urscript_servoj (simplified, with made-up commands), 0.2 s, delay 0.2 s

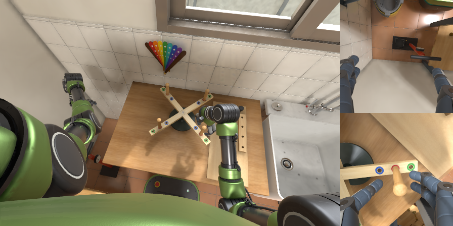R joints -14 -6 122 19 -86 152, 427 -99 173, -8 -5 -100, -69 -72 9, 48, tips 0 -33 145, 12 31 146, -12 33 146. L joints 41 33 50 -27 -113 -45, 442 593 63, 0 0 -100, -100 0 0, 126, tips 0 75 145, 12 -74 147, -12 -74 147. Torso joints 741. Camera 97 14 908, 46 9 -88, 19 -98 0
right: servoj([-0.2498, -0.1038, 2.1273, 0.3237, -1.4973, 2.6614])
right: rq_move(159)
right: set_thumb([0.000, -0.033, 0.145])
right: set_index([0.012, 0.031, 0.146])
right: set_middle([-0.012, 0.033, 0.146])
left: servoj([0.7116, 0.5712, 0.8738, -0.4719, -1.9681, -0.7791])
left: rq_move(0)
left: set_thumb([0.000, 0.075, 0.145])
left: set_index([0.012, -0.074, 0.147])
left: set_middle([-0.012, -0.074, 0.147])
set_torso([0.741])

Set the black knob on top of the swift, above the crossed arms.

right: servoj([-0.0978, 0.0055, 2.0733, 0.4257, -1.6155, 2.4513])
right: rq_move(151)
right: set_thumb([0.000, -0.035, 0.145])
right: set_index([0.012, 0.034, 0.146])
right: set_middle([-0.012, 0.034, 0.146])
